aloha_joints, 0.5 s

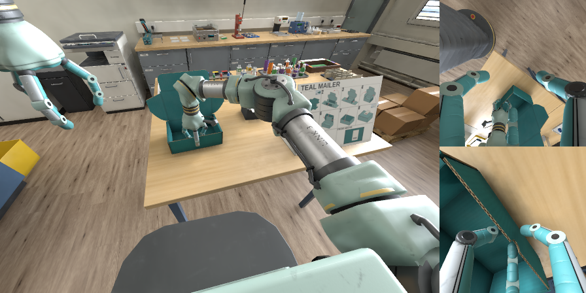R joints 97 4 -106 60 -107 96 83, 598 -6 56, 1 -1 -100, -54 84 -2, 30, tips 0 -24 147, 20 11 146, -19 11 146. L joints 129 43 -97 95 -112 136 75, 446 251 335, 1 1 -100, 30 95 2, 86, tips 0 51 147, 44 -25 147, -44 -25 146. Torso joints 325. Base. Head -11 46. Camera 106 -14 511, 68 -14 -72, -19 -98 0
[2.257, 0.752, -1.698, 1.656, -1.952, 2.381, 1.314, 0.60, 0.000, 0.051, 0.147, 0.044, -0.025, 0.147, -0.044, -0.025, 0.146, 1.690, 0.062, -1.846, 1.043, -1.859, 1.680, 1.442, 0.21, 0.000, -0.024, 0.147, 0.020, 0.011, 0.146, -0.019, 0.011, 0.146, 0.325, 0.000, 0.000, 0.000, -0.195, 0.799]

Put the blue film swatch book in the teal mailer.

[2.257, 0.752, -1.697, 1.657, -1.952, 2.381, 1.314, 0.61, 0.000, 0.051, 0.147, 0.044, -0.025, 0.146, -0.044, -0.025, 0.146, 1.740, 0.068, -1.841, 1.053, -1.841, 1.723, 1.421, 0.21, 0.000, -0.023, 0.147, 0.020, 0.012, 0.147, -0.020, 0.012, 0.147, 0.325, 0.000, 0.000, 0.000, -0.195, 0.799]
